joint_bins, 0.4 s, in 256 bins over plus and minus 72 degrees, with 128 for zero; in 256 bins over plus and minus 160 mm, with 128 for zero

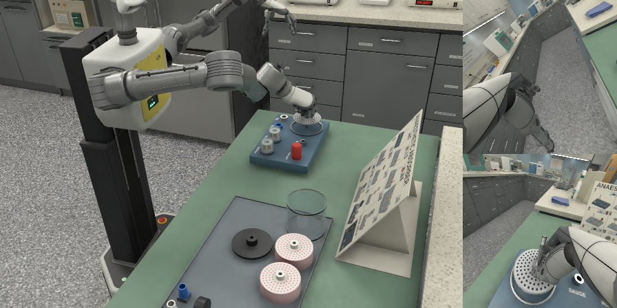R joints 104 23 -108 103 46 -54 144, 637 178 104, 5 40 -91, 99 -14 -1, 7, tips 16 34 134, 17 65 136, 7 49 67, -11 47 60. L joints -4 80 37 132 73 -100 50, 443 540 275, 0 -1 -100, -93 -36 1, 104, tips 9 10 133, 25 -112 135, 7 -113 135, -11 -113 131. Torso joints 697. Base. Camera 888 -1304 954, -29 77 -56, 95 31 -7

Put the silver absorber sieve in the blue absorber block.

122 125 125 124 121 129 131 0 127 128 128 128 128 128 128 128 128 128 128 128 128 128 128 128 128 128 128 255 128 128 128 128 128 128 128 128 128 128 128 128 129 128 128 128
